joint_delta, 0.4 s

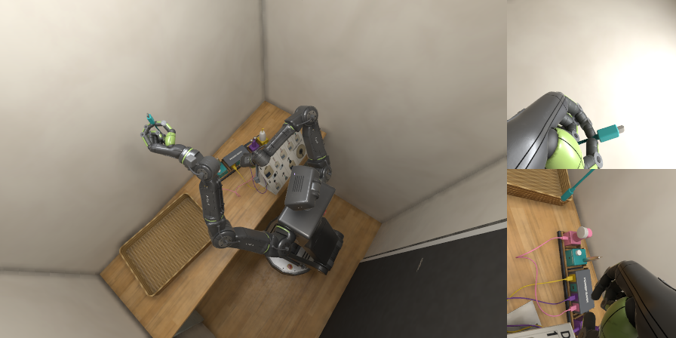R joints 146 22 -109 115 105 -77 55, 381 -63 339, 1 -38 -93, 92 38 -14, 9, tips 17 30 106, 18 64 108, 6 44 74, -10 40 66, -22 39 60. L joints 138 24 -64 57 41 -61 143, 524 193 913, 73 -53 44, -60 -79 6, 0, tips 18 -37 106, 19 -51 107, 6 -45 63, -10 -43 56, -22 -42 51. Torso joints 445. Base. Camera -13 377 1449, 30 -34 -89, -84 -54 -7

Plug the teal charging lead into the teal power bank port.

R500500500500500500500501t500500500i500500500m500500500r500500500l500500500 L500500500499500500500500t502485491i503513491m500500500r500500500l500500500 B500500500
